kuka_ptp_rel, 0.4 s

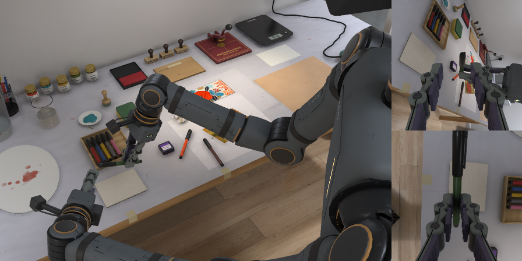R joints 23 8 89 17 -90 -47, 612 -225 154, 38 16 -91, 72 -67 18, 9. L joints 34 -11 55 59 -68 -10, 647 -86 198, 28 -90 -34, -21 -40 89, 37. Torso joints 757. Camera 182 518 975, 23 -72 -66, -96 -27 -5

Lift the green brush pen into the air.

R: PTP_REL {A1 1.64, A2 -2.62, A3 -1.86, A4 -1.97, A5 0.88, A6 -2.85}
R: GRIP(0.3)
L: PTP_REL {A1 -0.06, A2 -0.01, A3 0.12, A4 -0.03, A5 -0.03, A6 0.04}
